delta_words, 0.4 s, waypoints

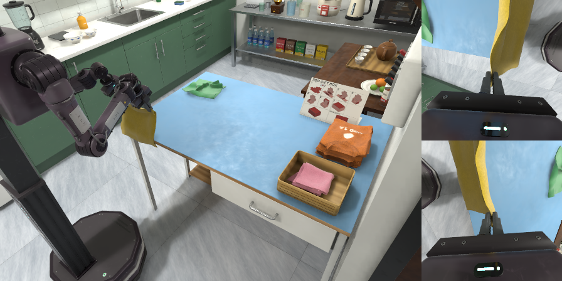R -362 772 1225, 22 93 31, 55 -38 75, 4. L -538 772 1354, 22 93 30, -55 38 -75, 4. Base. Camera 1739, -4 63 77, 100 6 0

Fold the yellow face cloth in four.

R right 27 down 30 away 37 tipaway 0 close 4 L right 28 down 30 away 37 tipaway 0 close 4 B500500500
